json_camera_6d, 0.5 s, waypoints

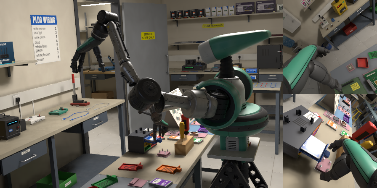R 102 264 2134, -5 97 23, 48 -18 86, 80, tips 15 -1 125, 24 94 125, 6 94 126, -10 40 65, -21 39 59. L -204 -99 1397, 6 98 18, 91 2 -41, 96, tips 15 12 123, 21 -106 124, 4 -106 125, -13 -107 122, -28 -104 102. Base. Camera 763, -6 -98 -18
{"right": {"position": [0.102, 0.264, 2.134], "rotation": [-0.877, -0.148, 0.456, 0.478, -0.180, 0.860], "gripper": 0.080, "thumb": [0.015, -0.001, 0.125], "index": [0.024, 0.094, 0.125], "middle": [0.006, 0.094, 0.126], "ring": [-0.010, 0.040, 0.065], "little": [-0.021, 0.039, 0.059]}, "left": {"position": [-0.204, -0.099, 1.397], "rotation": [0.407, -0.188, 0.894, 0.911, 0.021, -0.411], "gripper": 0.096, "thumb": [0.015, 0.012, 0.123], "index": [0.021, -0.106, 0.124], "middle": [0.004, -0.106, 0.125], "ring": [-0.013, -0.107, 0.122], "little": [-0.028, -0.104, 0.102]}, "base": [0.000, 0.000, 0.000]}

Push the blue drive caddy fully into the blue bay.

{"right": {"position": [0.114, 0.298, 2.117], "rotation": [-0.874, -0.201, 0.444, 0.477, -0.171, 0.862], "gripper": 0.080, "thumb": [0.015, -0.001, 0.125], "index": [0.024, 0.094, 0.125], "middle": [0.006, 0.094, 0.125], "ring": [-0.010, 0.040, 0.066], "little": [-0.021, 0.039, 0.059]}, "left": {"position": [-0.204, -0.098, 1.397], "rotation": [0.407, -0.188, 0.894, 0.911, 0.022, -0.411], "gripper": 0.096, "thumb": [0.015, 0.012, 0.123], "index": [0.021, -0.106, 0.124], "middle": [0.004, -0.106, 0.125], "ring": [-0.013, -0.107, 0.122], "little": [-0.028, -0.104, 0.102]}, "base": [0.000, 0.000, 0.000]}
